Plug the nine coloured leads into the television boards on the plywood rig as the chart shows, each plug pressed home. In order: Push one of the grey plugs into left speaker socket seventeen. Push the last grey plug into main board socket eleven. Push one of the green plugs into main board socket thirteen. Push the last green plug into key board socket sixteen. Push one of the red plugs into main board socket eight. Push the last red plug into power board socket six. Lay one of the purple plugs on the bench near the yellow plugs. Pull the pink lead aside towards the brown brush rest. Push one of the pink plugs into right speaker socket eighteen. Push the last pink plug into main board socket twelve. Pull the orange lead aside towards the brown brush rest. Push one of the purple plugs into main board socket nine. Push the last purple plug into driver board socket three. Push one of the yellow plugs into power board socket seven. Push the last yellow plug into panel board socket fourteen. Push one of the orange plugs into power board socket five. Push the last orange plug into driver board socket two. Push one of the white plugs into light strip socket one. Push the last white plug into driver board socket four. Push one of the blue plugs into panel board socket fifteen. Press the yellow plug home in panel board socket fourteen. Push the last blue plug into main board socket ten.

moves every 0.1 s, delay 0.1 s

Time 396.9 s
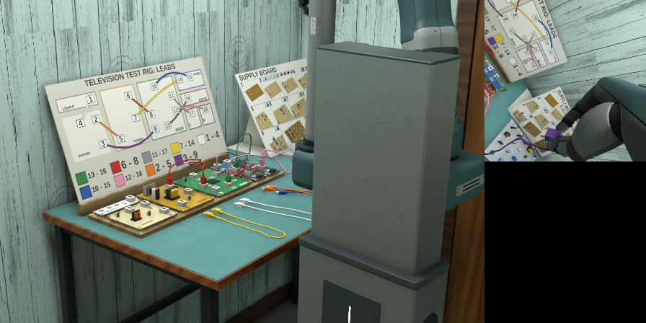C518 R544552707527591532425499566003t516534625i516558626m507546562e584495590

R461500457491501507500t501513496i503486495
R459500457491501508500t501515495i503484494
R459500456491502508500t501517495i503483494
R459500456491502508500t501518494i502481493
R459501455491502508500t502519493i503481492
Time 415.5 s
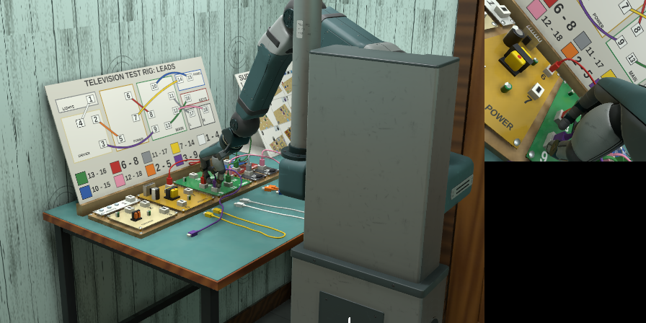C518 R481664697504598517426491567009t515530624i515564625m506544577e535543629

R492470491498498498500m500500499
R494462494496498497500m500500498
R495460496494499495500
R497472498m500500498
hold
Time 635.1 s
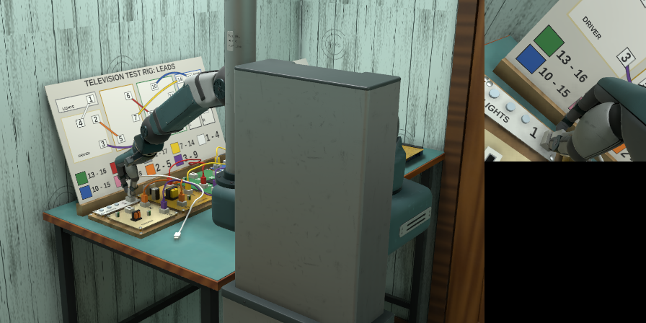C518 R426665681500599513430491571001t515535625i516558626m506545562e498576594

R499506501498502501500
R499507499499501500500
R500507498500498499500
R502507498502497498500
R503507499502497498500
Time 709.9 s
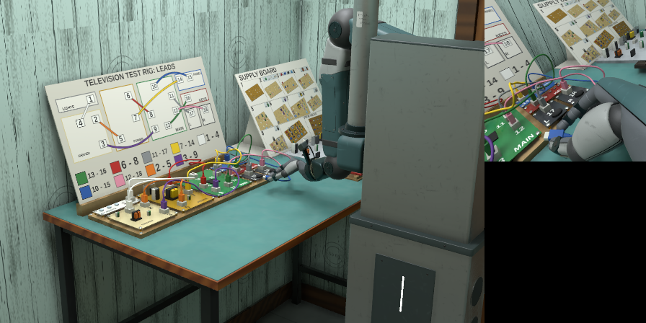C518 R525665712415550517520500598003t514535624i516560625m506545563e568553671

R527463527497502482500t501508498i501493498
R527464528497501481500t501510497i501491497
R526464533496500481500t501511497i501490497
R527464536496498480500t502512496i502488496
R527463539497496480500t502514495i502486495
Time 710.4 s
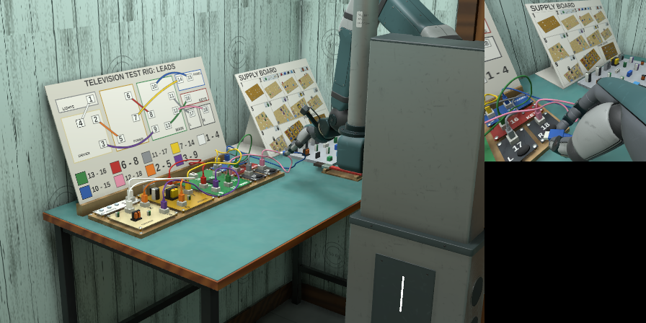C518 R539647727435575513520500598002t515535624i516559625m506545563e584527666

R526461540497494480500t502515495i503484494
R521459537497492480500
R514456532498489481500
R506453525499486482500
R499450519500484483500t501510497i501490497m500500499
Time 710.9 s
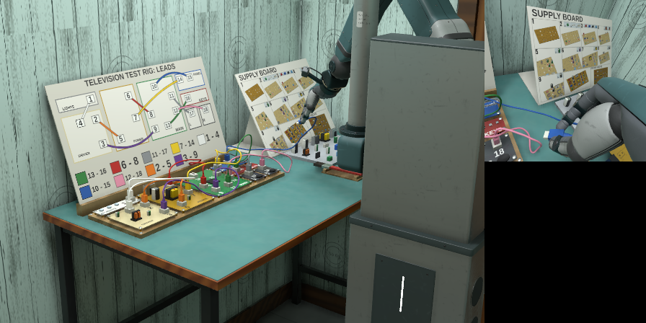C518 R549624745466594501501500600001t515536624i517559625m506545563e595515659

R495447515501482483500t501505498i500494498
R493450512501482485500
R495468507501488491500
Rt501507498
Rt501508498i501493498
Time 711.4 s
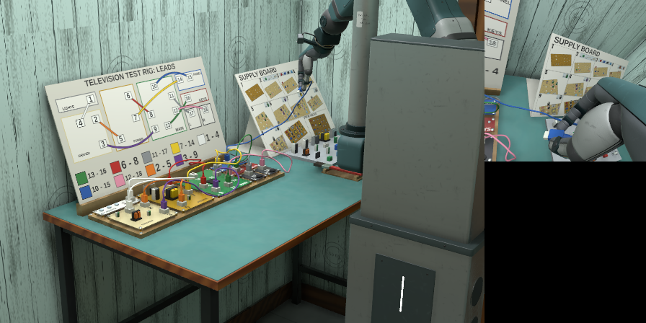C518 R547608749483599497480500598002t515535624i516559625m507545562e596511654

R500500500500500500500t501507498i501494498
R500500499
hold
hold
hold
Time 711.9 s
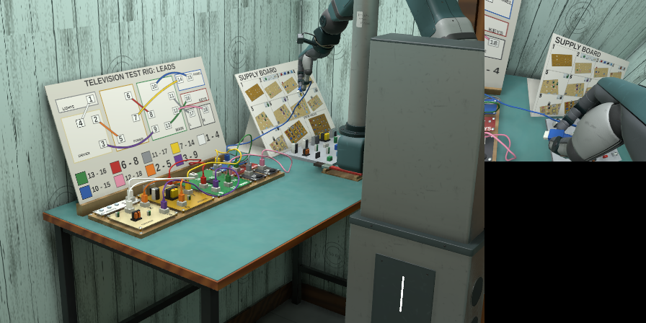C518 R547608749483599497480500598002t515535624i516559625m507545562e596511654

hold
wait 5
R476492504501491496500
R453484508502483493500
R440482510503479491500
R444483509504480492500t501508498i501492498
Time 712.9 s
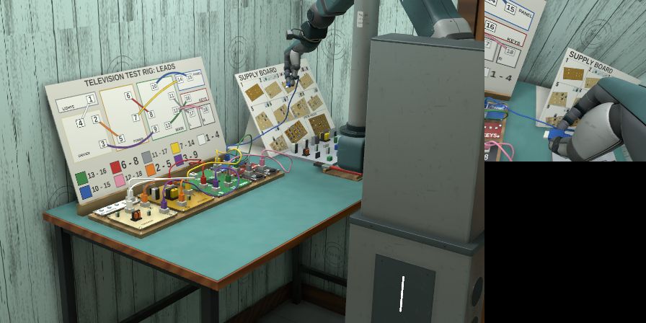C518 R532603752492600496462501593002t515535624i516559625m506545562e590515657

R464488505503487495500t501510497i501490497
Rt502512497i502489496
R498499499t501506499i501494498
hold
hold
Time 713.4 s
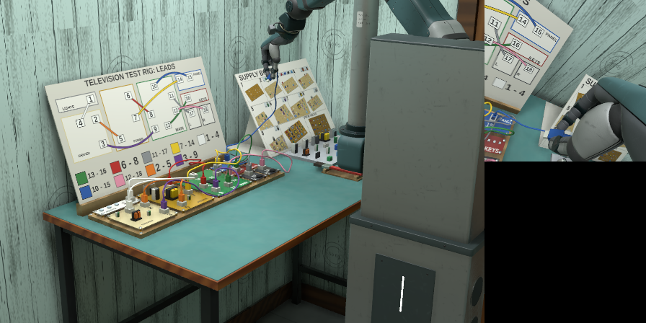C518 R524600753497600498452500588002t515535624i516559625m507545562e586519659

Rt501507498 B495500499
B482500496
B466500492
B453501488
B444501485
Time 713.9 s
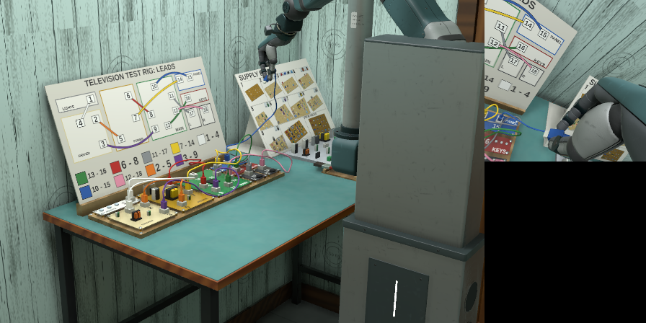C518 R519600746497600498454500589002t515535624i516559625m507545562e579519650

B440501485
B442501487
B450501488
B462500490
B477500495
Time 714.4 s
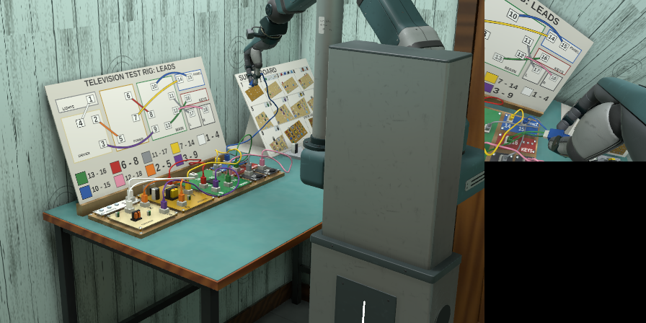C518 R508600728497600499458500591002t515535624i516559625m507545562e565519631

hold
hold
R501500501
hold
hold
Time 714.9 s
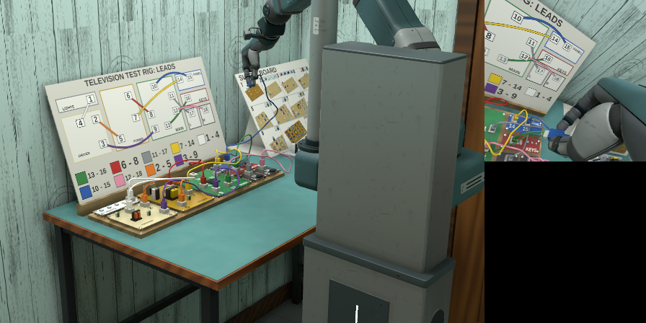C518 R508600728497600498458500591002t515535624i516559625m507545562e563519630

R478509494503493499500
R455520489506486497500
R442526485507482496500t500507498i501493498m500500501
R443526485508483497500t500509497i501491497
R450528486507485498500t501511496i502489496
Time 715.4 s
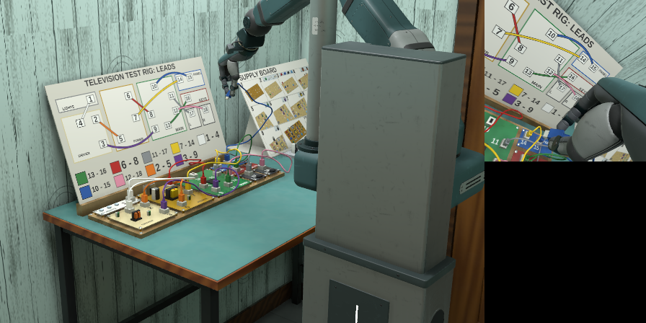C518 R488609724501600507439495579002t515535624i516559625m507545563e554526631

R457532487506488499500t501512496i502488496
R465537491504491499500t501514495i502486495
R473541494503494500500t501515495i502485495
R481545496502496500500
R485547497
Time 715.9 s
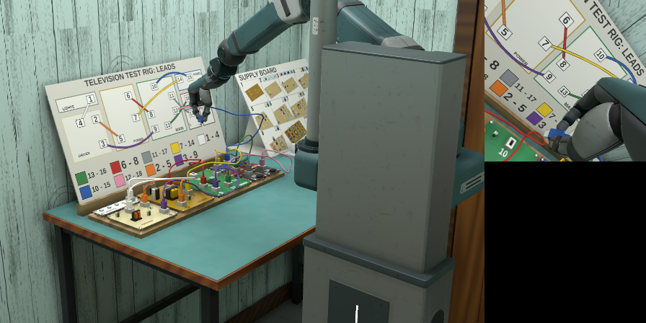C518 R471629720502599514428492569001t515535624i516559625m507545563e544539634

R486548497500499501500i503485494
R487544498500499501500t501514496i502487495
R492528498t501512496i502488495m500500499
R497511499t501514495i502487495
Rt501509497i502492497
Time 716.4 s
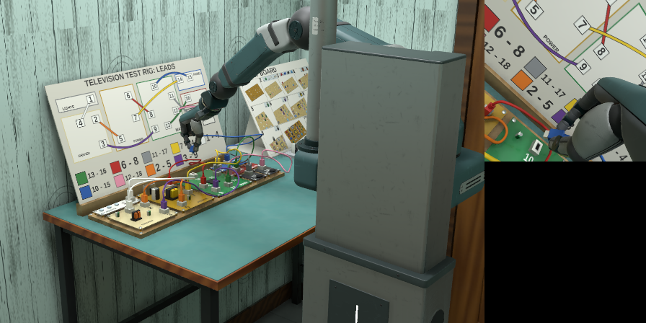C518 R466646720501599514427491568002t515535624i516559625m507545562e539552637

Rt500506498i501494498
hold
Rm500500501
hold
hold
R500501500
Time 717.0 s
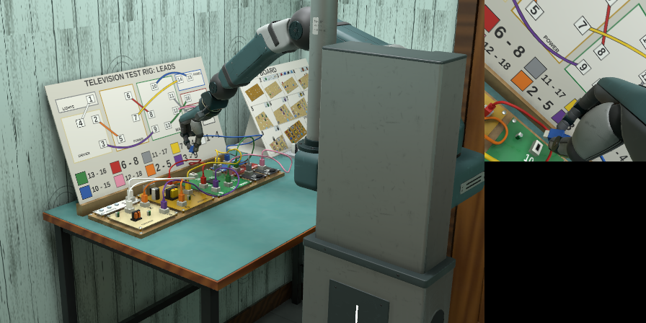C518 R466646720501599514427491568002t515535624i516559625m507545563e539552637

R500512500
R501523500
R501529501
R500526503
R499520507
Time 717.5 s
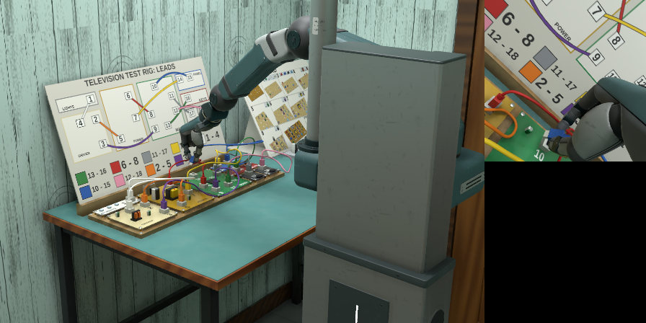C518 R466656720501599514427491568002t515535624i516559625m507545563e538560639

R500514510500500500500
R501509514500501500500
R501505516500501500500
R503503516500502500500
R505502515
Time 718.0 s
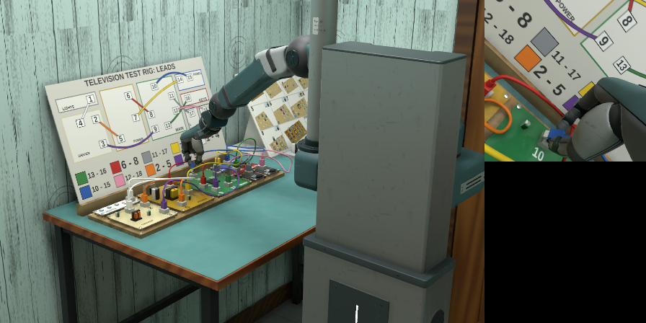C518 R467661727502599513428492569002t515535624i516559625m507545563e538570642

R506501514501502500500
R507501512501502501500
R505501507
hold
hold
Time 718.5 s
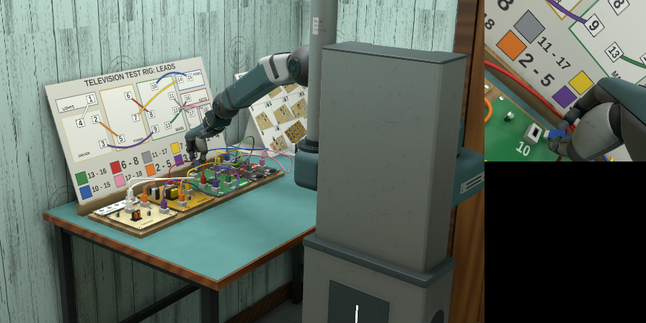C518 R469662732502599514430491571002t515535624i516559625m507545563e540574643

hold
R501503503t501506499i501495499
R502507504499501500500
R502509503i501496499m500500501
R501508501i500495499
R500505499m500500502
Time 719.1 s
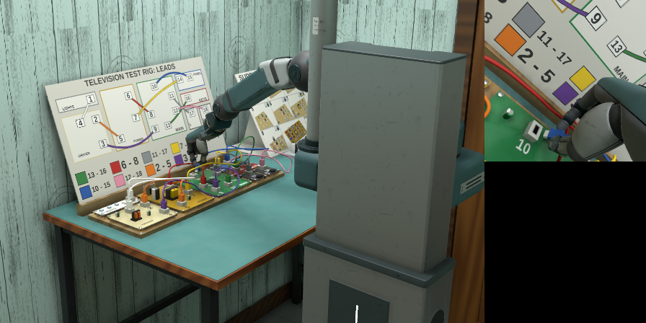C518 R470665733502599513431492572002t515535624i516560625m507545563e540579644

hold
R498500497500499500500
R497499496
R497498496500499500500i501494498m500499501
R498498497
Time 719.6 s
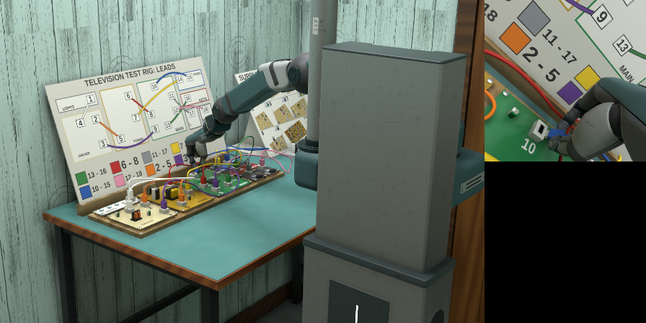C518 R469665732502599513430492571002t515535624i515560626m507545565e540578643

R498498497
R498498496
hold
R499499499
R500498500
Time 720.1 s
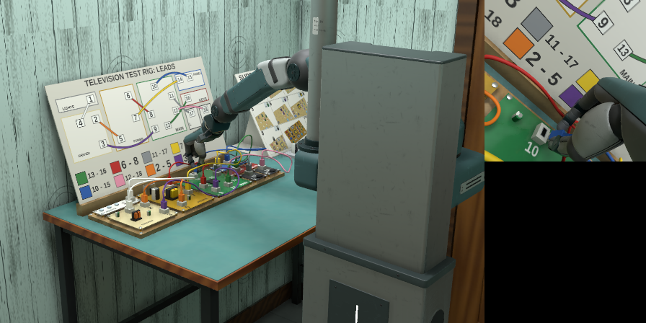C518 R468665731502599513430492571002t515535624i516560625m507544566e539577643

R500495500
R500491500
R499491498
R499494497500499500500
R499496495
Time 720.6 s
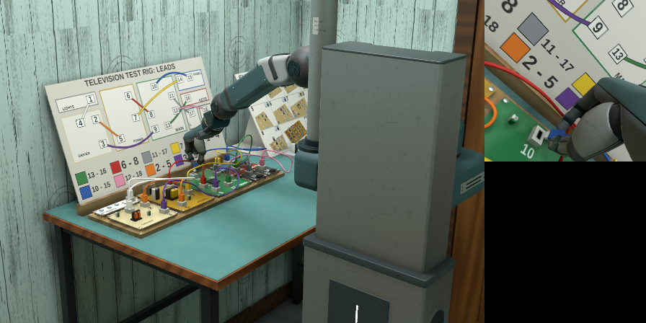C518 R468662730502599513429492570002t515535624i516560625m507544566e539573643

R500499496
hold
hold
hold
R500503500498500498500
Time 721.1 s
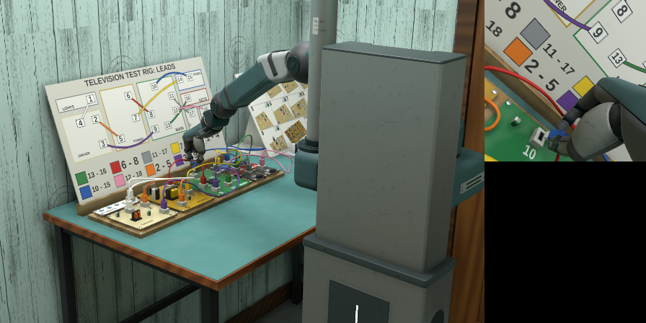C518 R468661729502599513429492570002t515535624i516560625m507544566e539572642

R500505499497500497500
R499506500497500498500
R499504501499500499500
R499504502
R499503502
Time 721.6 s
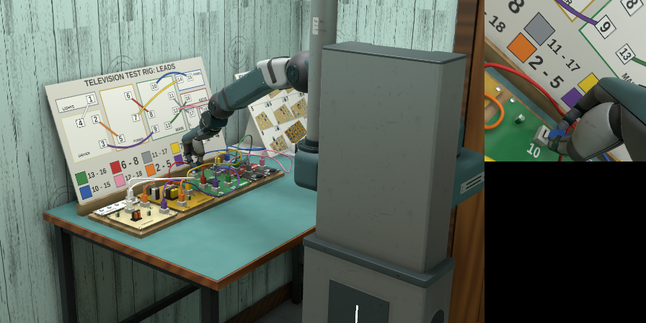C518 R468664730504599510429496570002t515535624i516560625m507544566e539578643

R500503500
R501502497t501506498
R499501496t501508498i501493498
R496501495500499500500t501509498i501491498m500501499
R495501495t501510497i502490497m500501498
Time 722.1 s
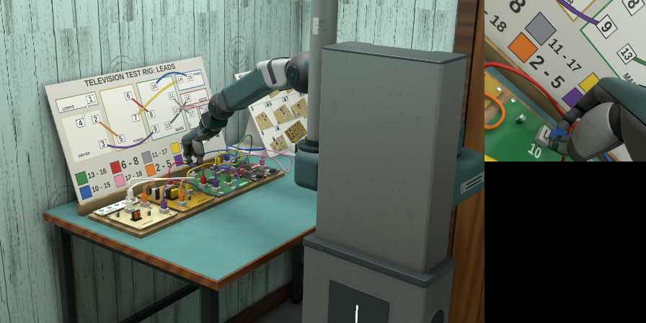C518 R467664729504599510429496570001t515536624i516560625m507544565e539578642

R496501495t501511497i502489497
R497502495500499500500t502512496i502487496m500500498
R497502495m500500499
R497501497
R498501500
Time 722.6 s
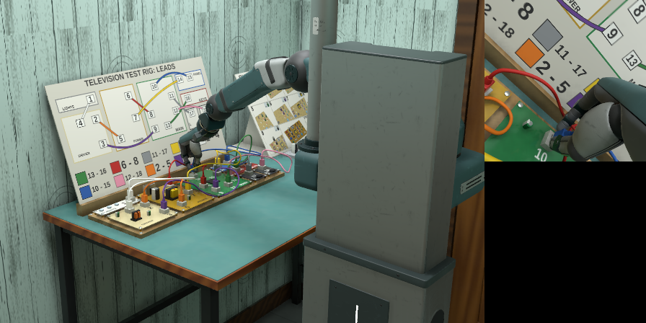C518 R465664727504599510428496569001t514536624i516560626m507545563e538577642

R500501500
R502501500
hold
hold
hold
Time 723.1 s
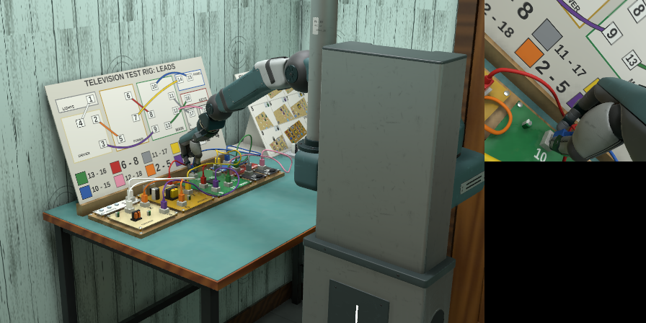C518 R466664727504599511428496569001t514536624i516560626m507545563e538577642

R499501500498503501500t502513496i502487496
R499502500497505502500i502486495
R501502499499501501500
R502503498502497498500t503514496
R502503498500500500500
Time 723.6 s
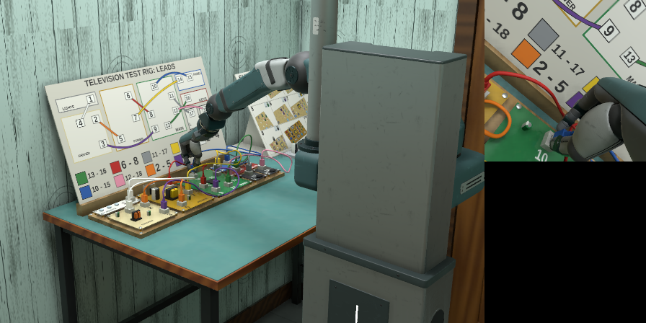C518 R466664727504599510429496570001t513536624i516559626m507545563e538577642

R501503500498505503500
R500504501499504503500
R500504501502499500500
R501505499503496498500
R501505498503496498500
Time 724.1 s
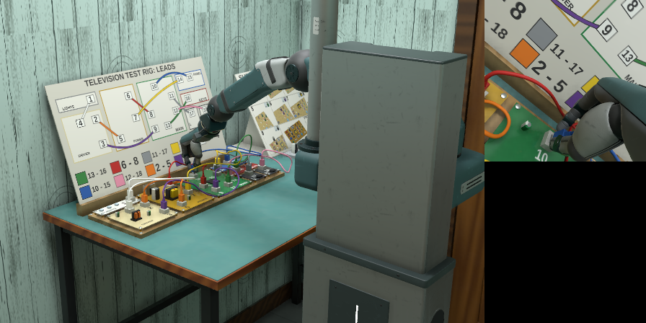C518 R466664728502599511429493570001t514536624i516559625m507545563e538576642

R501505499501500500500
R501506500499503502500
R501506501498503502500
R501506500499502501500
hold
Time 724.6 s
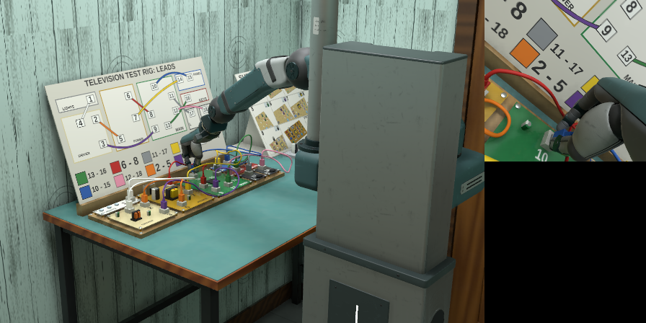C518 R466665728500599511431492572001t514536624i516559625m507545563e538576642

hold
R499506500t503516495i503485495
R498507499500499500500t503518494i503483494
R500508499499502501500
R502508500498504502500
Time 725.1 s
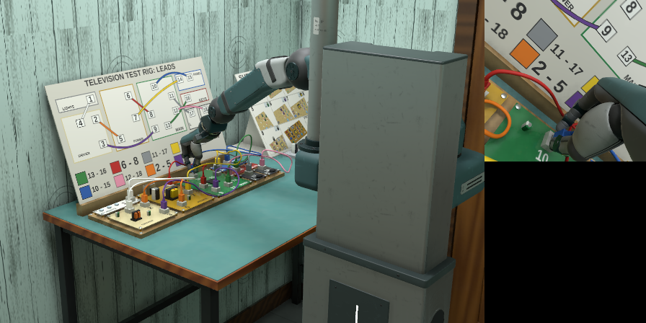C518 R466665727499599511432491572001t513536624i516559625m507545563e538576642

R503509500499501500500
R502509499501498498500
R500509499500499499500
R499510500498502501500
hold
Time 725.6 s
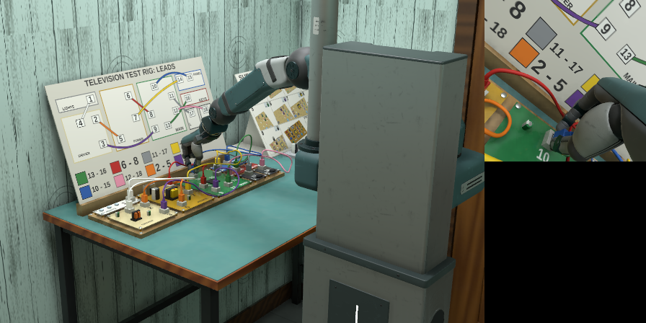C518 R466665728498599511433491574001t513536624i516558625m507545563e538576642

R499510500500499499500
R500510499
hold
hold
hold
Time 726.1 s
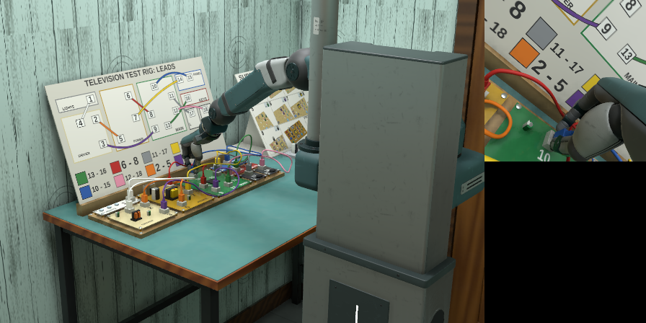C518 R466665728498599511432491573001t513536624i516558625m507545563e538576642

R500506500
R499504501
R498504501500499499500
R498504500501498499500
R499505499500499500500
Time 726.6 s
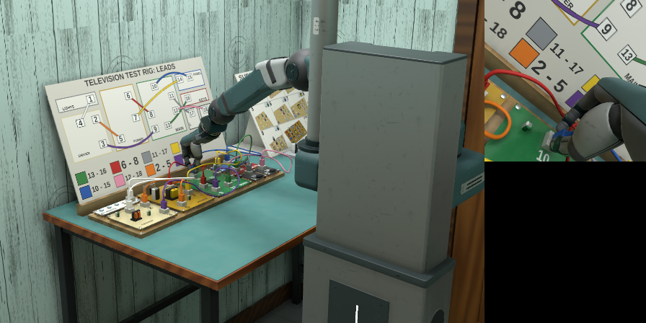C518 R466665728499599512431491572001t513535625i516558625m507545563e538576642

R501505499499502501500
R502506499498503502500
R503506499498503501500
R502507500499501500500
R501507501500499499500
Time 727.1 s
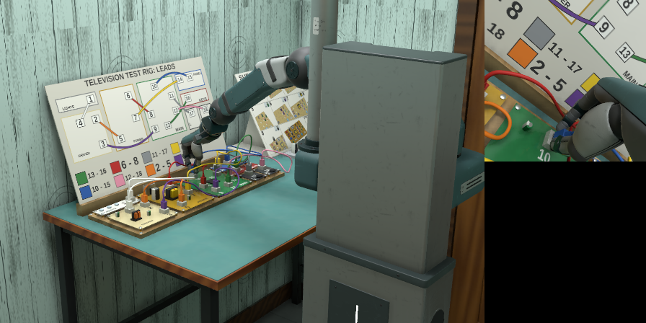C518 R466665728498599510434491574001t513536625i516558625m507545563e538575642

R499507501501497498500
R498506500501497498500
R498507499500499499500
R499507499499501501500
R501507499498503502500
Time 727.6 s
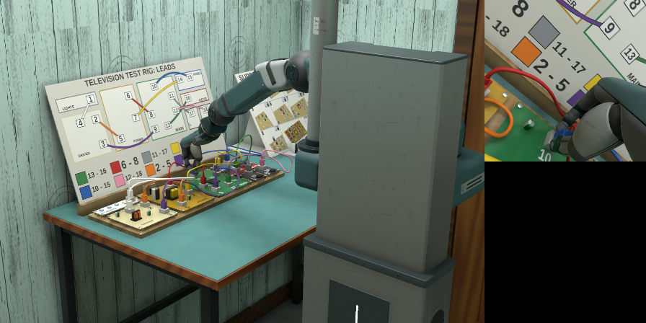C518 R466666727499599511432491573001t513535625i516558625m507545563e538577642

R502507500498503502500
R502507500499501500500
R501507500500499499500
R500507500
R500507500500499499500
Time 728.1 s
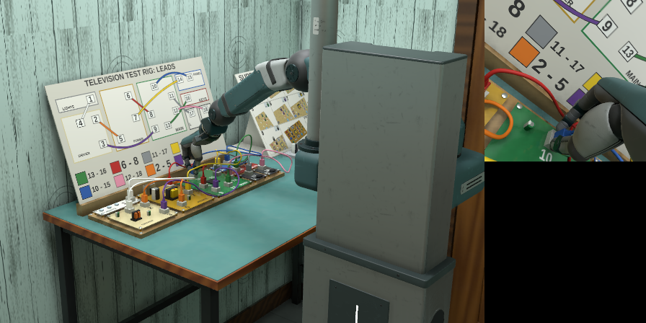C518 R466666728498599510433491573001t513536625i516558625m507545563e538577642

hold
hold
R500505500
R500503500t504516495i503485495
R500503500t504515495i502486495
Ri502487495
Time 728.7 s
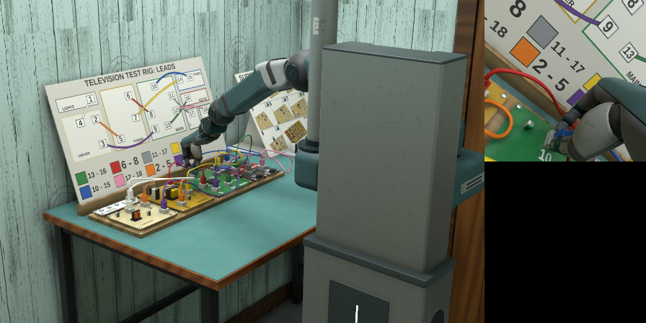C518 R466666728499599510432491573001t513535625i517558626m507545563e538577642

Rt503514496i501487496
Ri502488496
Rt503513496
Rt503509497i501492497m500500502
Rt502501499i499499499m500500504
Rt502496500i499504500m500498508
Rt502495500i499505500m499499510
Ri499505500m499500509
Ri500502500m499501507
